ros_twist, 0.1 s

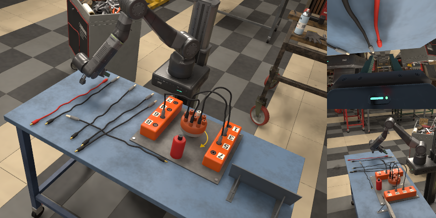R 357 -328 62, -77 2 -64, -3 -100 0, 46. Base. Camera 1569 529 1028, -73 -29 -62, -46 88 14

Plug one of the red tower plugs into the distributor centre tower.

twist: {linear: {x: -0.010, y: 0.007, z: -0.087}, angular: {x: 0.00, y: 0.00, z: 0.00}}
gripper: {position: 0.037}
cmd_vel: {linear: {x: 0.000, y: 0.000}, angular: {z: 0.00}}
